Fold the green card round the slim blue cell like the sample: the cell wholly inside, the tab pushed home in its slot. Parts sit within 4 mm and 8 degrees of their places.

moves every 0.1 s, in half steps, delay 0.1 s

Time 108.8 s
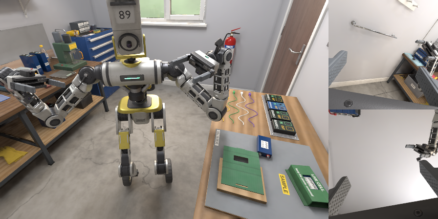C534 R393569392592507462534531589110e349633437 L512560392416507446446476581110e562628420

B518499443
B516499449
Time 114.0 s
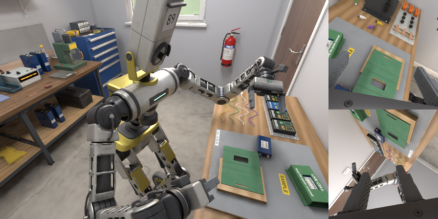C534 R533615323565545561437578508029e453640315 L601603385480558421402486514100e581625465

R533582529449456485487e528506509 L542618506537518478500e503496497
R529576527451456484500e524502505 L541616519539522477500e510482513
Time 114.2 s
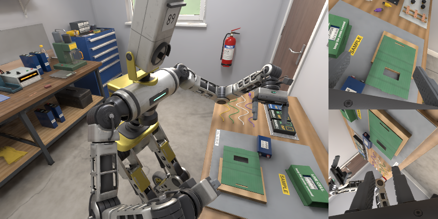C534 R537624326557554562443580484016e456641316 L605616385480569431402492519100e581625464

R524572524452454482492e518500502 L540608530539524477497e511476517
R519560523456456484500e516496499 L536590537533522479500e507484510
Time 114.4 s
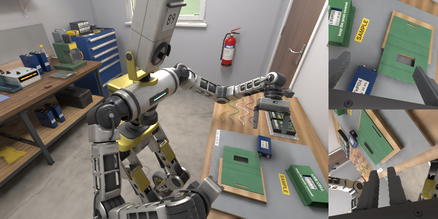C534 R540631328552560561449579466015e457641316 L609625386481578440403495525100e582623465

R514552520461460485495e503484486 L528572534527520485500
R508538514470468490500e499484484 L519550526520516489500
